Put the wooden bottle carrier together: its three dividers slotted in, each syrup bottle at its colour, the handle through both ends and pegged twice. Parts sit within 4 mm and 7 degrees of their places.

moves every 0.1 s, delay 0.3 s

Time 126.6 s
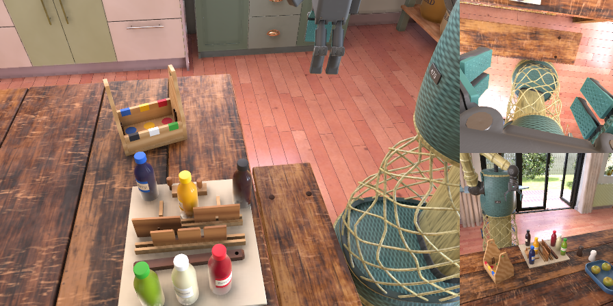C545 R541592413500600500508500600112e595481506

hold
B500500504
B500500516
B500500531
R500500498 B500500546
B500500558
R501500498 B500500566
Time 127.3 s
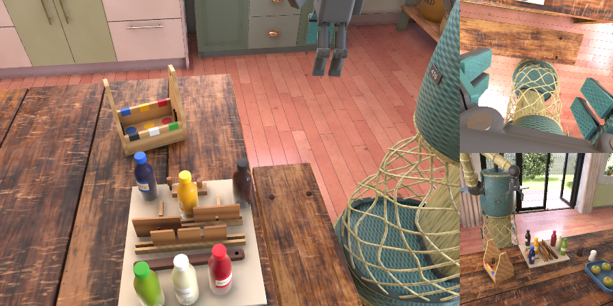C545 R542592407500600500503500600112e592481502

B500500570
B500500572
B500500569
B500500563
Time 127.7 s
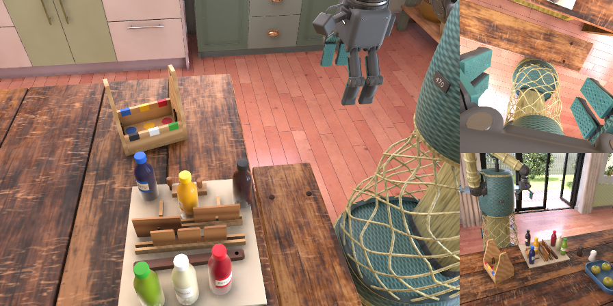C545 R551592382500600500484500599112e581481485

R500500500 B500500552
B500500540
B500500525
hold
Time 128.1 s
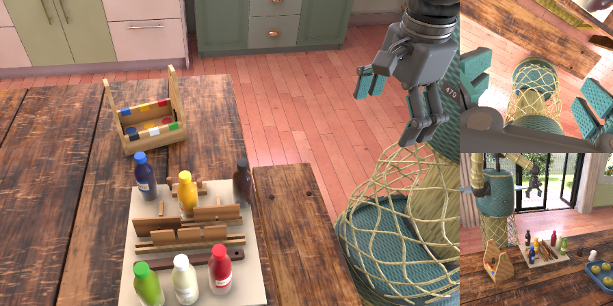C545 R563592360500600500466500594112e574481467

R499499502
hold
hold
hold
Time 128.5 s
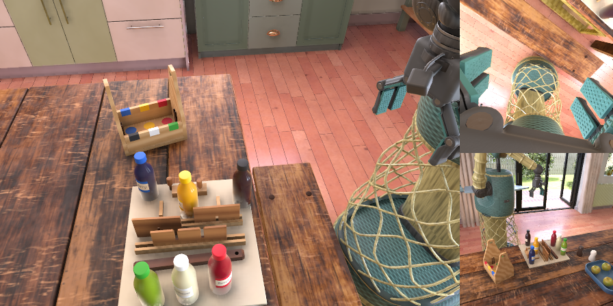C545 R567592355500600500462500592112e573481462

R500501499500500500460
R495503500500500500460
R489508501500500500460
R478515500500501500500
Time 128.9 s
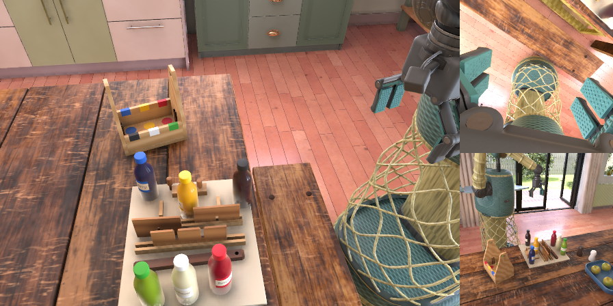C545 R566592356500600500462500592112e573481463

R468523500500502499500
R460528500501503498460e473519493
R455531501501504498460e469523492
R454532501501505498460
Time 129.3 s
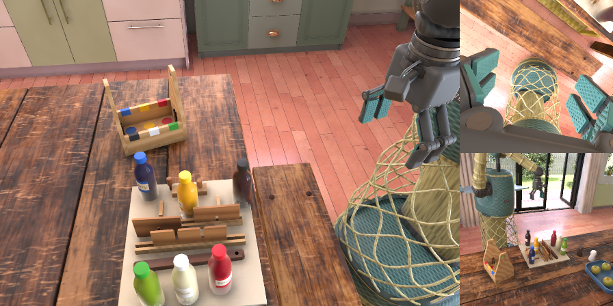C545 R558598356501600500463500593075e568484461

R455532501501505497464
R455532500501505497500
R454533500501506497500e471528492
R455532500500506497500e471530493
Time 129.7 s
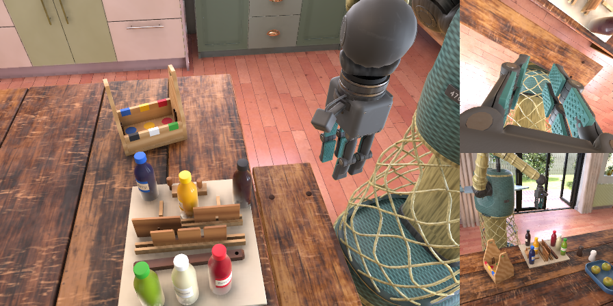C545 R538612357505600502469500595021e555494458

R455532500500505498500e472530494
R455532500501505498500e474531493
R455532500501506497500e475533492
R455532500500506497500e476534493
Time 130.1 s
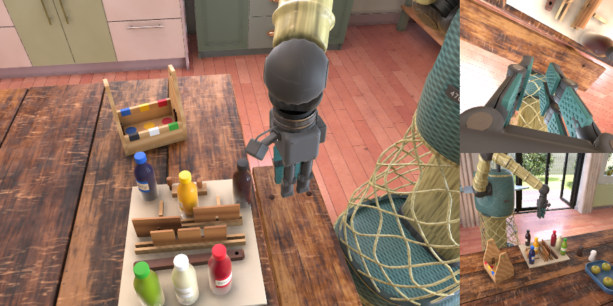C545 R519626357511599502477500597021e542507455

R454532501500506497500e476536493
R455532501500505498500e477537493
R456531500500505498500e480537492
R458529500e483535491
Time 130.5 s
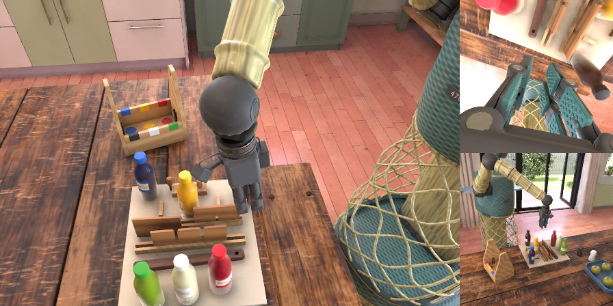C545 R499640358516599502486500599021e531523451

R464525500500502500500e486531492
R474517500500501500500
R485510499
R494504499
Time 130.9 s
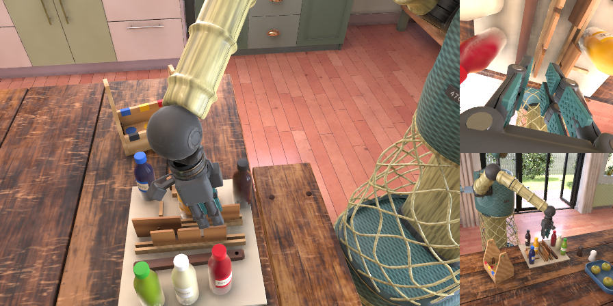C545 R481653358519598502491500600021e523538448

hold
R500499500
hold
hold
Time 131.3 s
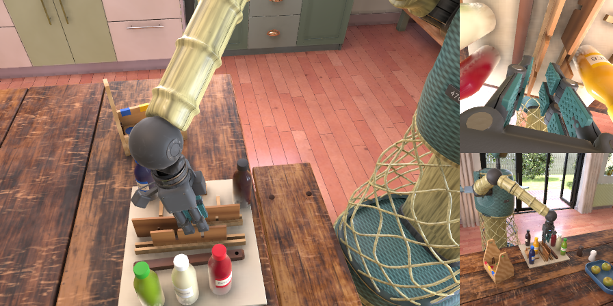C545 R477656358519598502491500600021e522542447

hold
R501499499
hold
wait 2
R501504500
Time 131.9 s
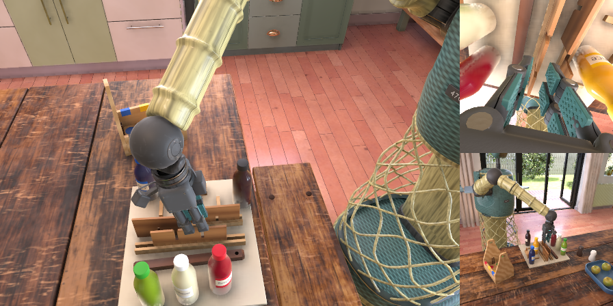C545 R477656358519598502491500600022e522542447

R501510501
R501518501
R501523501
R501521500
R500514499
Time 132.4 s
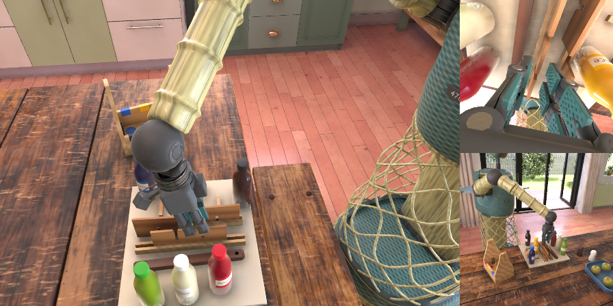C545 R477660358519598502491500600022e521544446

R500505500
R501501500
hold
R500500500500500500479
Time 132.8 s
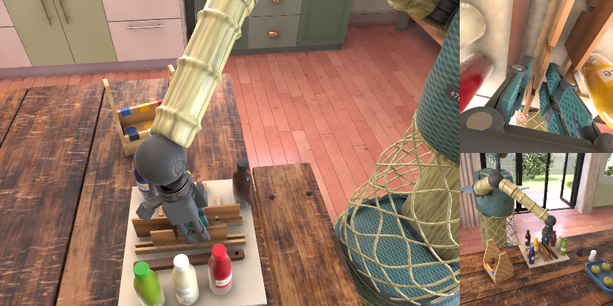C545 R477666358519598502491500600021e520547445

hold
hold
hold
R500499500
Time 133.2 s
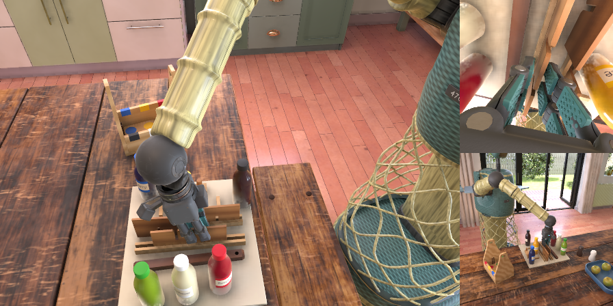C545 R477666358519598502491500600005e520547445

R500494500
R501486500e501494504
R501473499e504486507
R500461500e507479507
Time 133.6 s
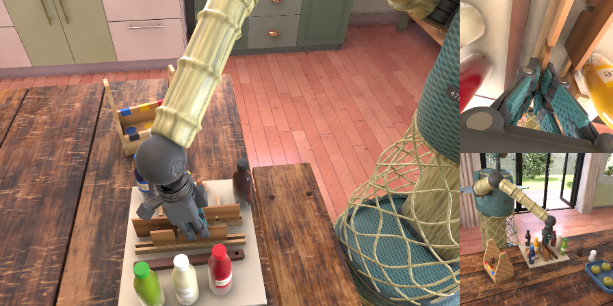C545 R477666358519598502491500600004e520547445

R500452501e509475509
R499447504e509474512
R495447512e509473517
R491450521500501500500e507475523
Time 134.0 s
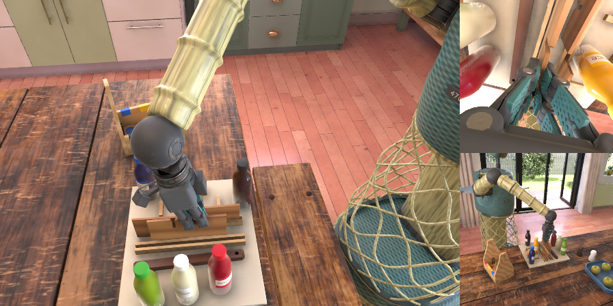C545 R477653358519598501491500600004e522541447

R488459531e505479530
R485468539501501500500e503483534
R482477546501501500500
R481484549
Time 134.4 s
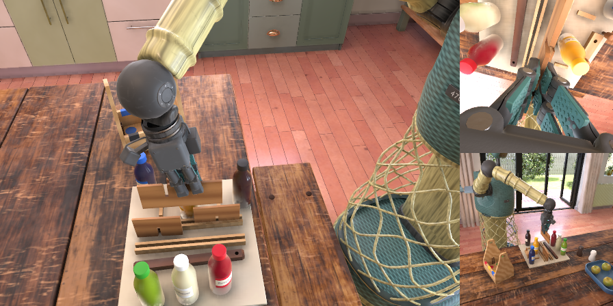C545 R474630367518598501492500600004e526528458

R480486550500501500500e500494538
R481487550500502500500e500496538
R480486550e501496536
R480486550501501500500e502496534
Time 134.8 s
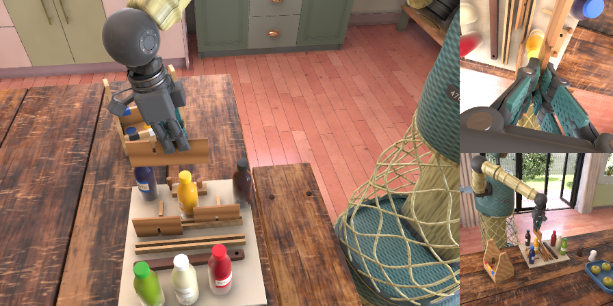C545 R466622387518598501493500600004e527523474

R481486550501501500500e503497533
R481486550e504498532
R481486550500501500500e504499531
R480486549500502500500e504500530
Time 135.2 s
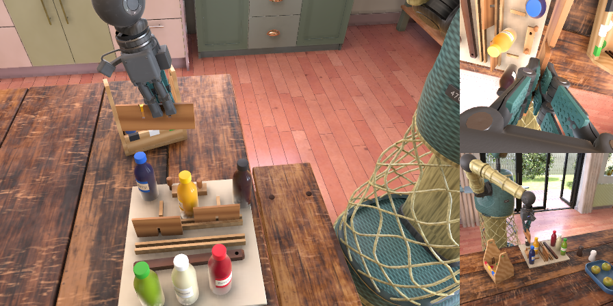C545 R458616409519598501495500600004e528521490

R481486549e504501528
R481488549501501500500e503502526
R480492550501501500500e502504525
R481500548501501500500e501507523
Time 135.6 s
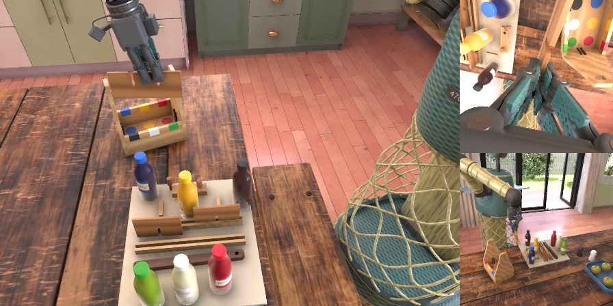C545 R450610431519598500497501600004e529521503

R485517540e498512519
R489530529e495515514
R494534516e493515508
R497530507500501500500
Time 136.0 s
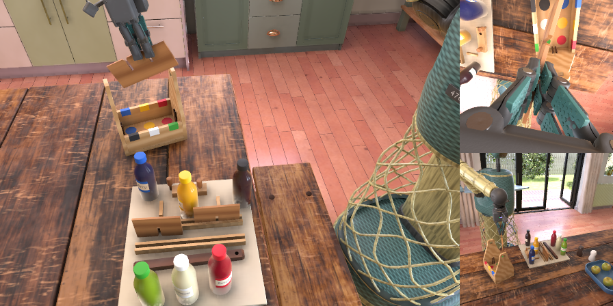C545 R442611451519598500499500600004e529525513

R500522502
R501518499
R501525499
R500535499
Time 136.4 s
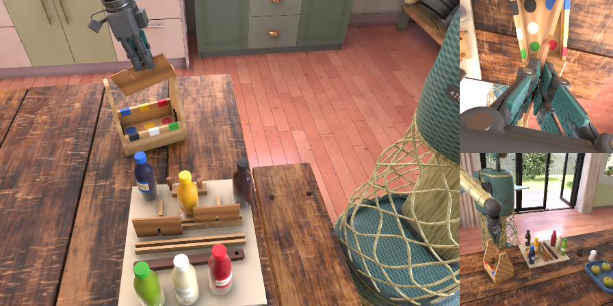C545 R440623456520598500500500600004e527530516

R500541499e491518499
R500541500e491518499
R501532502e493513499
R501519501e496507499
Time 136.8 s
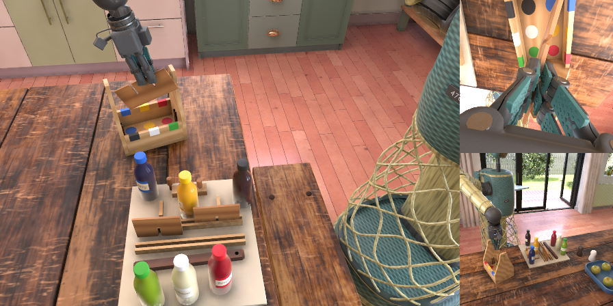C545 R440638455520598500500500600004e524536514

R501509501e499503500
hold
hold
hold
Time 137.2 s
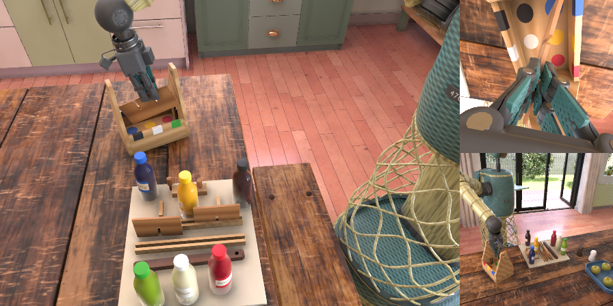C545 R440648456519598500500500600004e521540514

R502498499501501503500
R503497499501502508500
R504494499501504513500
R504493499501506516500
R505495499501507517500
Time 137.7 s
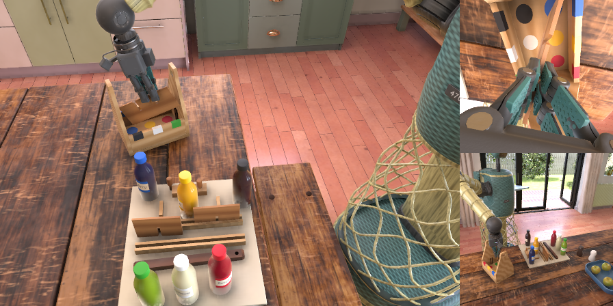C545 R440648456517598500501500600004e522539514

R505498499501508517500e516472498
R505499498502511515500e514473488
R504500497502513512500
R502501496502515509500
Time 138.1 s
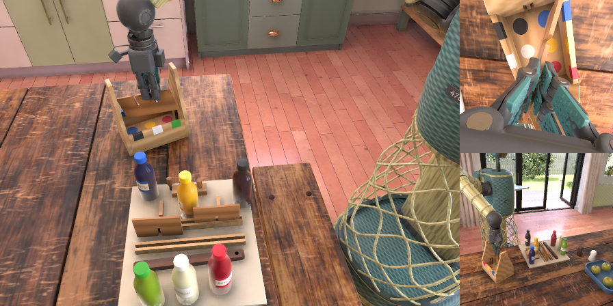C545 R442646455493600502510499599004e530525516

R501502497502517506500
R500502498502517504500
R499504498501515501500e498497478
R499505498500512500500e496502486
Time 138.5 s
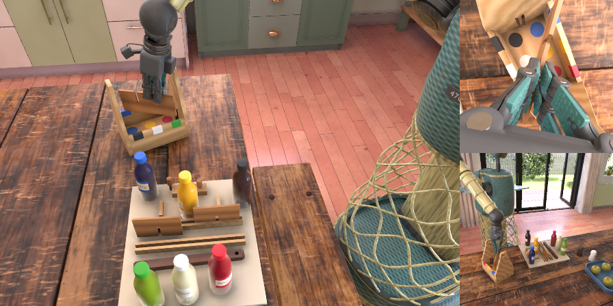C545 R443647454477597508530500595004e533516505

R499505499500508500500e497502491
R500505499500504500500
R501504499
hold
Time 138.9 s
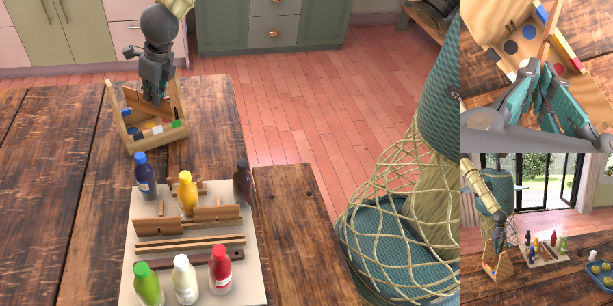C545 R443648454477596513549500587004e532516497

hold
hold
R500500499500500500510
R500500499500500500509
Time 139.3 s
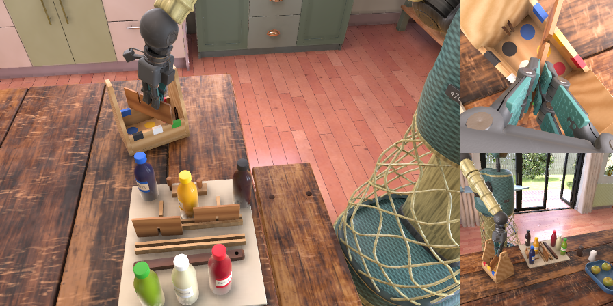C545 R443650454477596514551500586004e532516496

hold
hold
R499500501499500498500
R497500502497500495500
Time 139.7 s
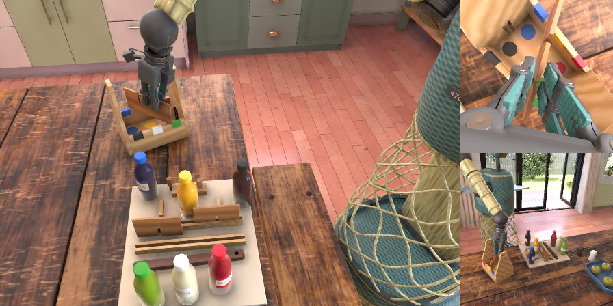C545 R443650453477596514551500586015e532516496

R495501503495500492500
R494501504493500489500
R495501504492500486500
R495500503492500486500
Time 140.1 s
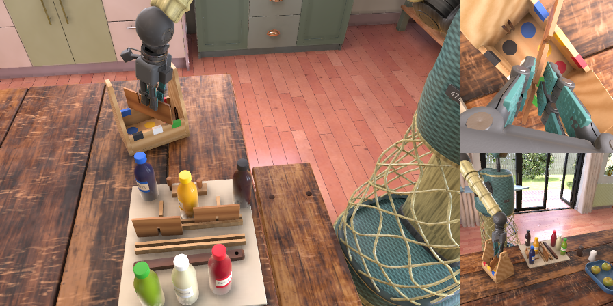C545 R442650454484598510551500586015e530520502

R495501503493500488500
R495501503494500490500
R497500502496500494500
hold
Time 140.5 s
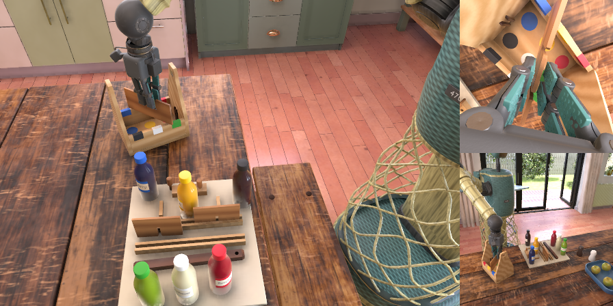C545 R439651456503600499551499586015e525532512

hold
R501499499500500500500
R500500500500500500485
R500500500
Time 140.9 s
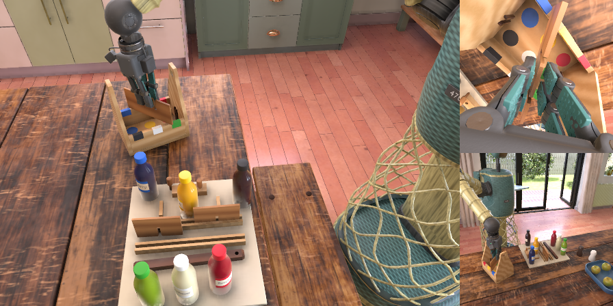C545 R438651456509600495551500586015e524535514

hold
hold
hold
hold
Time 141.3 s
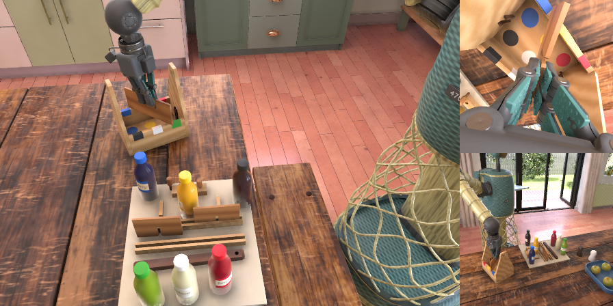C545 R438651456509599495551500586004e523535514

R500498500500499500500
R500496500500496500500e500503504
R500494500500492500500
R501496500500487500500
R501497499500483500500
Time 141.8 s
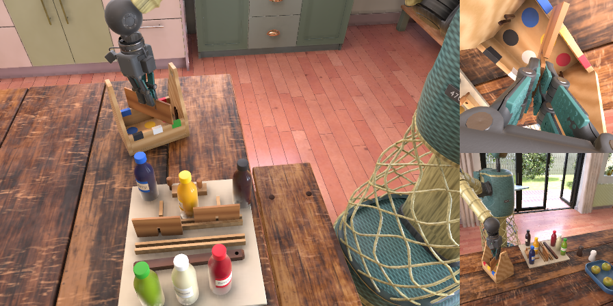C545 R438650456509599495550500587004e524536514

R500498499500482500500
R500498500500482500500
R500498500500483500500
R500498500500483500500e498505504
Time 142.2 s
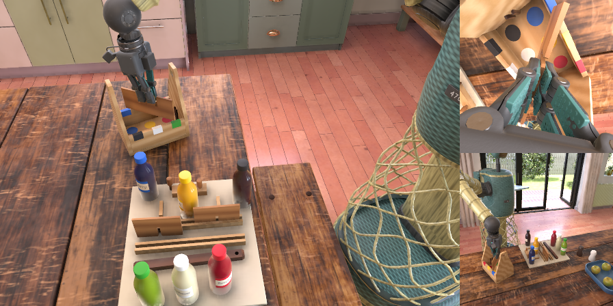C545 R438649456510599497531500595004e523537515

R500498500500483500500
R500498500500484500500
R500498500501485500500
R501498500500488500500
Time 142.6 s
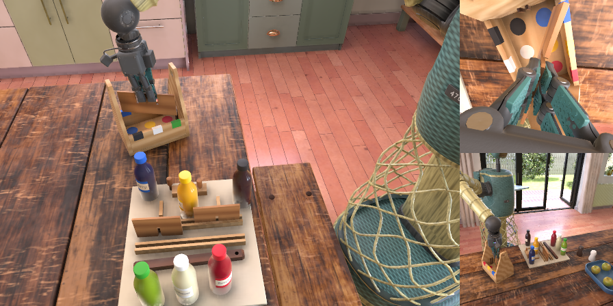C545 R438648457510599499505500600004e523539517

R501498500500493500500
R500498500500497500500
hold
hold
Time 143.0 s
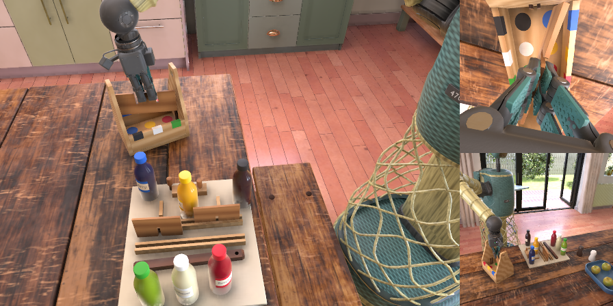C545 R438648457510599502486500599004e522539517

hold
hold
R501501500500494500500
R501503500500488501500e499505503
